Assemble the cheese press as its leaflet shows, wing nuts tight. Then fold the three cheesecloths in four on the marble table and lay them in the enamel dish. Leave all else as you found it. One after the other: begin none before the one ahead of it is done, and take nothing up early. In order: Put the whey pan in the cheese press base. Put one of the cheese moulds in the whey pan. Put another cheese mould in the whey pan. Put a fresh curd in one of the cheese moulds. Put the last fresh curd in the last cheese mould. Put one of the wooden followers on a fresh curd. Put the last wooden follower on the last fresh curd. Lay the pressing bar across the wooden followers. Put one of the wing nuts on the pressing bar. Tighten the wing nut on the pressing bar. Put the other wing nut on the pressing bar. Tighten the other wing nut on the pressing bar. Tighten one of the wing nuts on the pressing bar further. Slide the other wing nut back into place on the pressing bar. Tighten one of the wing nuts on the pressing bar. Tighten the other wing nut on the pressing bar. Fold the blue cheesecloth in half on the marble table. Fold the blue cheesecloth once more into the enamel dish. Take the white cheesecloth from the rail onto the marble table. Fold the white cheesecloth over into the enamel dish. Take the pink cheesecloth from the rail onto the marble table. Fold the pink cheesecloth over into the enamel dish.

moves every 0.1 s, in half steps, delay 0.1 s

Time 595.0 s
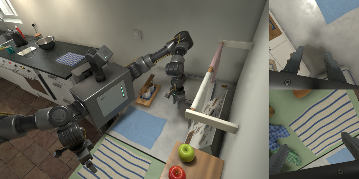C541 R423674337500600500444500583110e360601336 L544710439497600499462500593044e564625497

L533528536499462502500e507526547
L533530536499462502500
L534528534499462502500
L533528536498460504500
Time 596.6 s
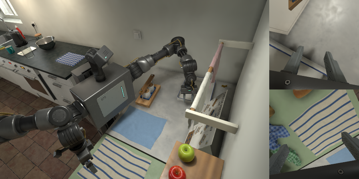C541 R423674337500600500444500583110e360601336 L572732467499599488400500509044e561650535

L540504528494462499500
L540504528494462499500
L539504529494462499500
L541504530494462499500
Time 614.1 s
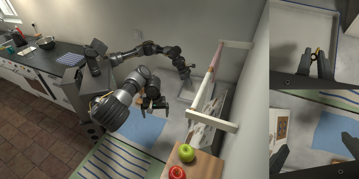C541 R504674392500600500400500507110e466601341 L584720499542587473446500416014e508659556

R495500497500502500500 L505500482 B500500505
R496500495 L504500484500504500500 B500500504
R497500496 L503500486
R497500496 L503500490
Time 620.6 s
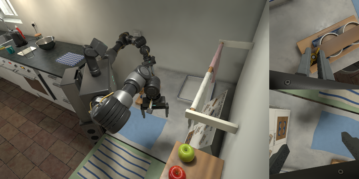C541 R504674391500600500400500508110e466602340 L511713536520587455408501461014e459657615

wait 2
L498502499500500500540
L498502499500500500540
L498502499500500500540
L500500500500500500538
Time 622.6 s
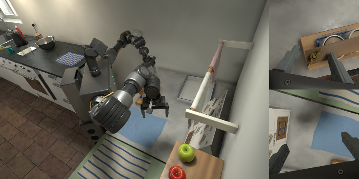C541 R504674391500600500400500508110e466602340 L512713537526592469422501437060e465652611

L501498503511462510500e530454473
L501500503511464510500e530448468
L501500503509464509500e526446468
L498500504508464511500e522448466
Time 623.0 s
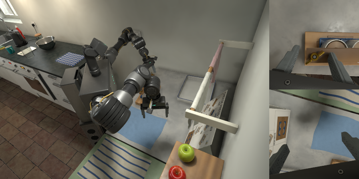C541 R504674391500600500400500508110e466602341 L512713537526595482441501419060e470643605

L498498504506464510500e521448464
L499500502505464512500e520448463
L499500502505464512500e520452463
L499500502505462512500e520460463
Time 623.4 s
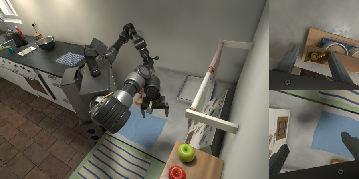C541 R504674391500600500400500508110e466602340 L512713538522597492463500407060e474633598

L499498502505462512500e518466466
L497500501502464513500e513466466
L497498501502464513500
L497498501502464513500e511476474
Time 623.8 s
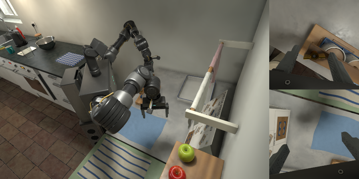C541 R504674391500600500400500508110e466602341 L512713538515599499488500401060e477626592

L496500500500464513500
L497500501500464513500
L497500501498464512500
L498498499499464511500
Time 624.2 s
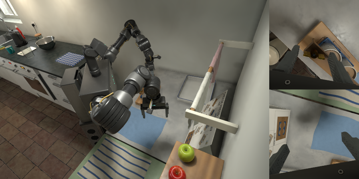C541 R504674391500600500400500508110e466602341 L511713538506600501514500401060e479625588

L498500499497462510500
L498500499498462508500
L498500499500462504500e504498497
L498498499499462502500
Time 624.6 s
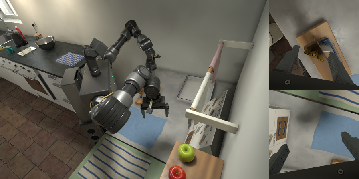C541 R504674391500600500400500508110e466602341 L511713538500600500540500408060e480625588

L500500500500462500500
L500502500500462500500
L500500500500462500500
L500500500500462500500e498496499
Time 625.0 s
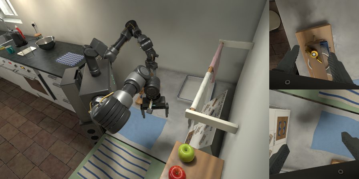C541 R504674391500600500400500508110e466602340 L511713538500600500563500422060e480626588

L500500500500462500500e497486494
L500500500500462500500e494478490
L498500499500462500500
L498500499500460500500
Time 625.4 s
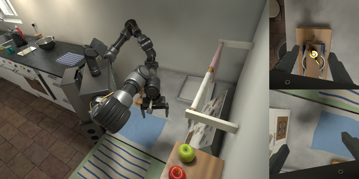C541 R504674391500600500400500508110e466602340 L511713538500600500581500442060e480623587

L500500500500460500500
L502500501500462500500
L500500500500462500500
L500500500500462500500
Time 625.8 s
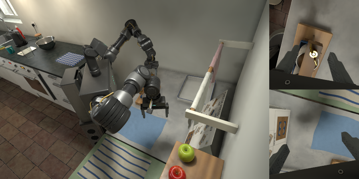C541 R504674391500600500400500508110e466602341 L511713538500600500594500465060e480624587

L500500500500460500500
L500500500500462500500e499496497
L500502500500462500500
L498500499500462500500
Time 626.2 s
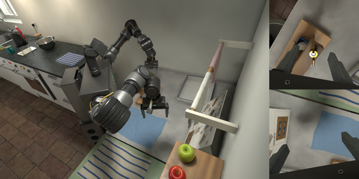C541 R504674391500600500400500508110e466602341 L511713538500600500600500492060e480623587

L500500500500460500500
L499500502500460500500
L499502502500462500500
L500500500500462500500
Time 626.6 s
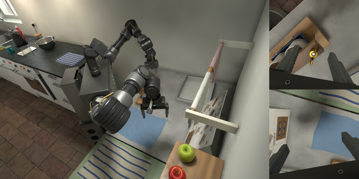C541 R504674391500600500400500508110e466602341 L511713538500600500598500520060e480624588

L500500500502462501500
L500500500502462501500
L498500499500462500500e499496497
L500500500500462500500
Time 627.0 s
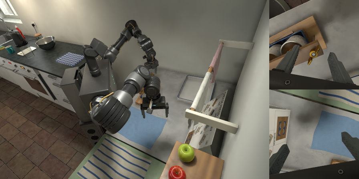C541 R504674391500600500400500508110e466602341 L511713538499600500589500545060e480625587

L500500500500462500500
L500500500500460500500
L500500500501460498500
L500500500501462498500
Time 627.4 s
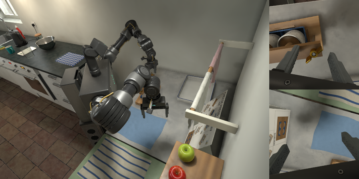C541 R504674391500600500400500508110e466602341 L511713538500600500574500568060e480625587

L500502500500462500500
L500500500500462500500
L500500500500460500500
L500500500500462500500
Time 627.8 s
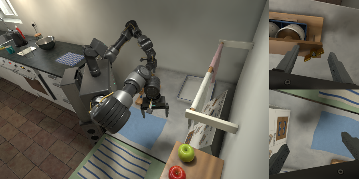C541 R504674391500600500400500508110e466602341 L511714538500600501556500583060e481626588

L498500499500462500500e500500500
L498500499500462500500
L500500500500460500500
L500500500500460500500
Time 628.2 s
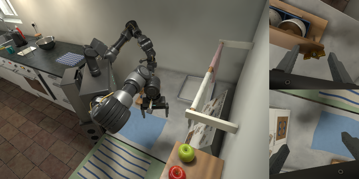C541 R504674391500600500400500508110e466602341 L511714538500600500528500596060e481626588

L500500500500462500500e500500500
L500502500500462500500
L500500500500466500500
L500500500500470500500e503514506
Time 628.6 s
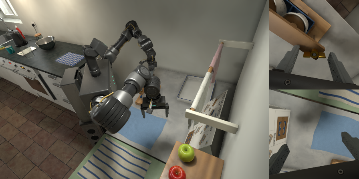C541 R504674391500600500400500508110e466602341 L511714538500600500502500600060e481627588

L500500500500478500500e511542513
L499500502500486500500e517564520
L501500503500494500500
L501500503
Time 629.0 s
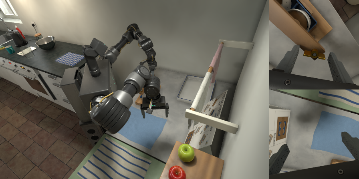C541 R504674391500600500400500508110e466602340 L511714538500600500491500600060e483633590

hold
hold
hold
hold
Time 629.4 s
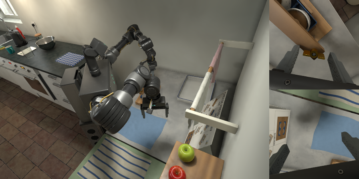C541 R504674391500600500400500508110e466602340 L511714538500600500491500600060e483635591

L500500500500500500489
L500500500500500500482
hold
hold
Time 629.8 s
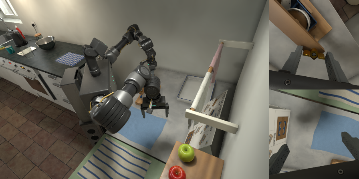C541 R504674391500600500400500508110e466602340 L511714538500600500491500600042e483635591

hold
L499500502500500500492
hold
hold
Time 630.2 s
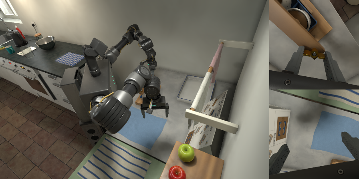C541 R504674391500600500400500508110e466602340 L511714538500600500491500600041e483635591

hold
L499500502500514500500
L499500502500530500500e495484497
L499500502500540500500e492472494
L499500502500542500500e490468493
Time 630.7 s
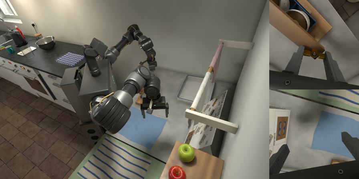C541 R504674391500600500400500508110e466602340 L511714538500600500500500600041e483634590

L499500502500542500500e490468493
L499500502500542500500e489466490
L499500502500540500500e489468490
L499500502500540500500e491470491
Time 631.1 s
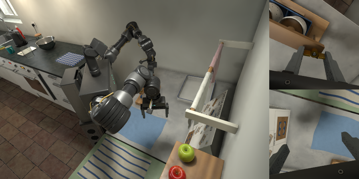C541 R504674391500600500400500508110e466602341 L511714538500600500531500595041e481626588

L499500502500540500500
L499500502500542500500
L498500504500542500500
L498500504500540500500
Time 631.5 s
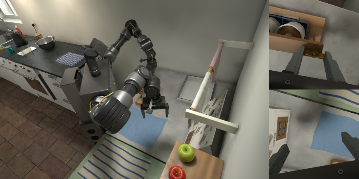C541 R504674391500600500400500508110e466602340 L511714538500600500556500583041e480624587

L498500504500540500500e496494498
L500500504500540500500
L500500504500540500500
L500500504500540500500
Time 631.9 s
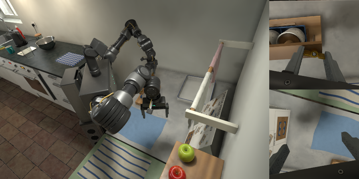C541 R504674391500600500400500508110e466602340 L511714538500600500575500567041e480624587

L500500504500540500500
L500500504500540500500
L500500504500540500500
L500500504500540500500
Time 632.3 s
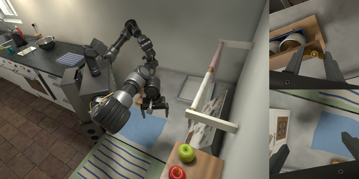C541 R504674391500600500400500508110e466602340 L511714538500600500591500541041e480624587

L500500504500542500500e496492498
L500500504500542500500
L500500504500540500500
L502500505500540500500
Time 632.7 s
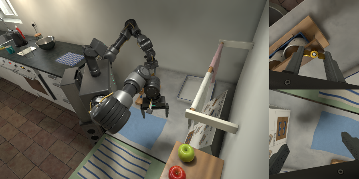C541 R504674391500600500400500508110e466602340 L510714538501600500599500513041e480623587

L502500505500540500500
L502500505500540500500
L502500505500540500500
L503500504500540500500
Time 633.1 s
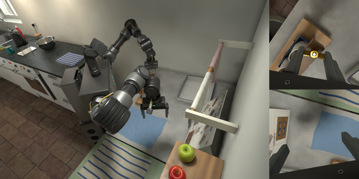C541 R504674391500600500400500508110e466602340 L510714538500600500599500489041e479623587

L503498504500540500500
L503498504500540500500e497492496
L503498504500540500500
L503498504501540498500
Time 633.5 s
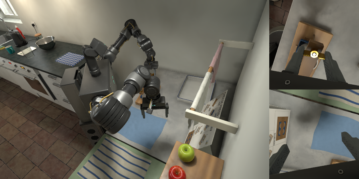C541 R504674391500600500400500508110e466602340 L510714538500600499591500459041e479622587

L503498504501540498500
L503498504500540500500e501506503
L503498504501540498500
L503498504501540498500
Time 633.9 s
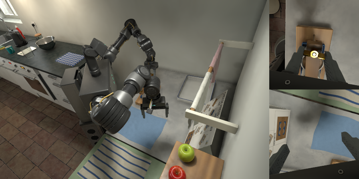C541 R504674391500600500400500508110e466602341 L510714538500600499577500436041e479623587

L503498504501540498500
L503498504501540498500
L504498502501542498500
L504498502501542498500
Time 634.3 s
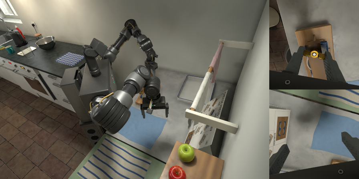C541 R504674391500600500400500508110e466602341 L510714538500600499559500419041e479623587

L504498502501540498500
L504498502500540500500
L504498502500540500500
L504498502499540497500e496492498
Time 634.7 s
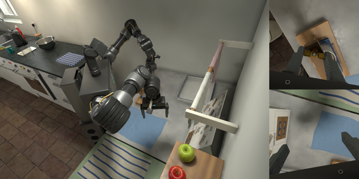C541 R504674391500600500400500508110e466602341 L510714538499600499530500405041e480623587

L504498502499540497500
L504498502501540498500
L504498502500540500500
L504498502498540499500
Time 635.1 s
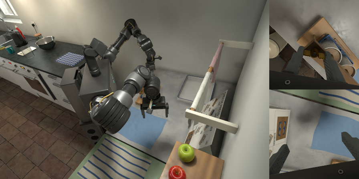C541 R504674391500600500400500508110e466602340 L510714538499600500503500400041e479622587

L504498502499540497500
L504498500499542497500
L504498500498542499500
L504498500498540499500e496494498
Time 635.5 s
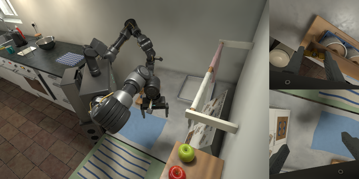C541 R504674391500600500400500508110e466602340 L510714538499600500475500403041e479622586

L504498500498540499500
L504498500498540499500
L504498500498540499500
L504498500498540499500
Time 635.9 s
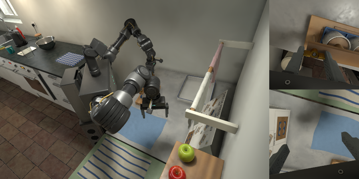C541 R504674391500600500400500508110e466602341 L510714538499600500450500414041e479621586

L503498499498540499500
L503498499498540499500
L503498499498542499500
L503498499498542499500e496494498
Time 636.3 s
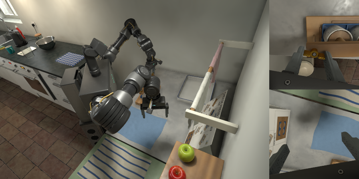C541 R504674391500600500400500508110e466602341 L510714538499600500431500428041e479621586

L503498499498542499500
L503498499498540499500
L503498499498540499500
L503498499498540499500
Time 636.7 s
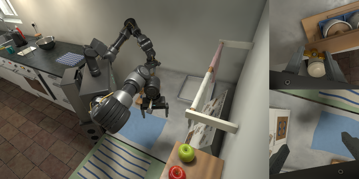C541 R504674391500600500400500508110e466602341 L510714538500600500412500453041e479621586

L503498499498540499500
L503498499498540499500
L501498498500540500500
L501498498500540500500e497490496
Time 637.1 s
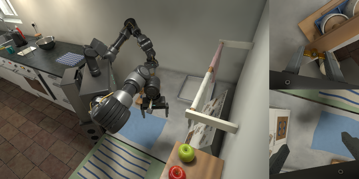C541 R504674391500600500400500508110e466602341 L510714538500600500402500479041e479621586

L501498498500542500500
L501498498500542500500
L501498498497540501500
L501498498497540501500
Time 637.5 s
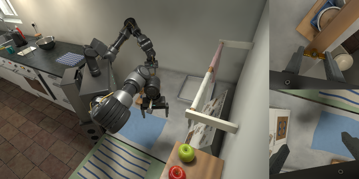C541 R504674391500600500400500508110e466602341 L510714538500600500400500508041e479620585

L501498498500540500500
L501498498500540500500
L501498498500540500500
L501498498500540500500
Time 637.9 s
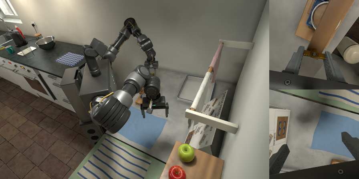C541 R504674391500600500400500508110e466602341 L511714538500600500406500535041e479620585

L500498500500540500500e497492496
L500498500500540500500
L500498500500540500500
L500498500500536500500
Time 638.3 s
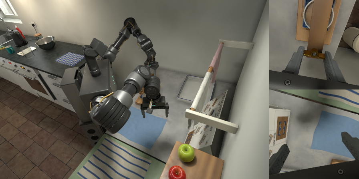C541 R504674391500600500400500508110e466602340 L511714538500600500420500559041e479619584

L500498500500524500500
hold
hold
hold
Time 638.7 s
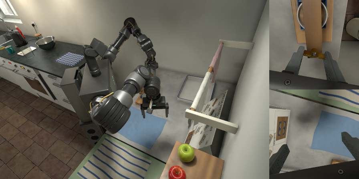C541 R504674391500600500400500508110e466602341 L511714538500600500429500570041e479619584

hold
hold
L498496499
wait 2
L497496501500500500517
hold
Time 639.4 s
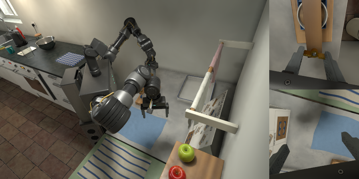C541 R504674391500600500400500508110e466602341 L511714538500600500429500570041e479619584

hold
hold
hold
hold
L500500500500476500500
